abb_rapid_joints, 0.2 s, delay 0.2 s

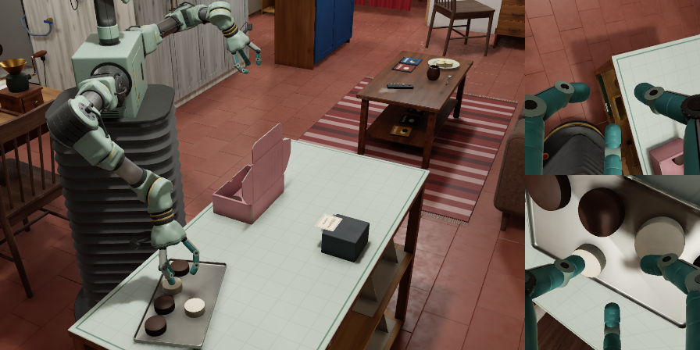R joints 6 104 -58 118 54 -48 -5, 265 -605 84, 21 -32 -92, 35 91 -24, 61, tips 0 -39 146, 34 20 146, -33 19 146. L joints 93 67 -75 127 -146 119 4, 472 347 334, 45 14 -88, 88 -25 41, 50, tips 0 33 147, 29 -17 147, -29 -16 147. Torso joints 414. Base. Camera 476 -1827 1097, 1 86 -50, 100 -2 -1
T_ROB_R: MoveAbsJ [6.3,104.1,-57.7,118.4,53.6,-48.4,-4.6], vmax, fine, tool0;
T_ROB_R: g_MoveTo 61.5;
T_ROB_R: Set_thumb [0.0,-38.9,146.2];
T_ROB_R: Set_index [33.8,19.6,146.4];
T_ROB_R: Set_middle [-33.4,18.8,146.2];
T_ROB_L: MoveAbsJ [92.9,66.6,-75.2,127.3,-146.2,118.8,4.4], vmax, fine, tool0;
T_ROB_L: g_MoveTo 49.8;
T_ROB_L: Set_thumb [0.0,32.9,146.8];
T_ROB_L: Set_index [28.6,-16.7,146.6];
T_ROB_L: Set_middle [-28.5,-16.0,146.6];
Set_torso [413.7];
Set_base [0.0,0.0,0.0];

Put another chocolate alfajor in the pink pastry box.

T_ROB_R: MoveAbsJ [-4.8,108.7,-57.8,96.2,94.0,-23.0,-50.0], vmax, fine, tool0;
T_ROB_R: g_MoveTo 61.6;
T_ROB_R: Set_thumb [0.0,-39.0,146.2];
T_ROB_R: Set_index [34.0,19.8,146.4];
T_ROB_R: Set_middle [-33.2,18.8,146.2];
T_ROB_L: MoveAbsJ [92.9,66.5,-75.2,127.3,-146.2,118.9,4.4], vmax, fine, tool0;
T_ROB_L: g_MoveTo 50.2;
T_ROB_L: Set_thumb [0.0,32.9,146.9];
T_ROB_L: Set_index [28.9,-16.9,146.7];
T_ROB_L: Set_middle [-28.9,-16.1,146.7];
